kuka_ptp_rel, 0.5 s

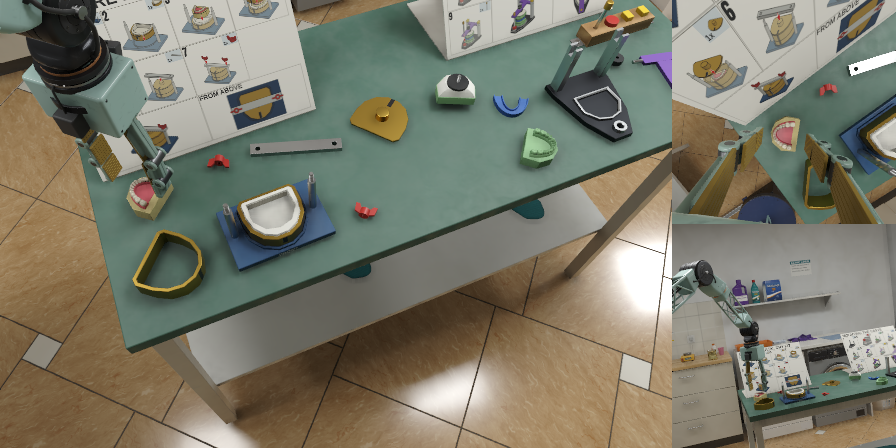R joints -46 57 79 0 44 1, 669 670 79, 0 0 -100, 72 -70 0, 82. Torso joints 227. Camera 756 63 832, 21 45 -87, 91 -41 1

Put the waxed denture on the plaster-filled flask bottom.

PTP_REL {A1 0.13, A2 1.45, A3 0.68, A4 0.21, A5 -2.66, A6 -0.27}
